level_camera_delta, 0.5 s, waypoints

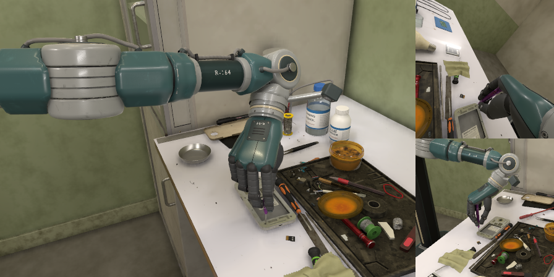R 68 390 469, 0 99 -14, -43 -12 -89, 0, tips 15 39 124, 24 55 126, 6 51 125, -10 41 61, -21 40 55. Camera 447, -4 49 87, 100 8 0

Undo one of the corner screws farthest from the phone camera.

R500502501501499501500t500503499i499497499m500499500r500500500l501500500
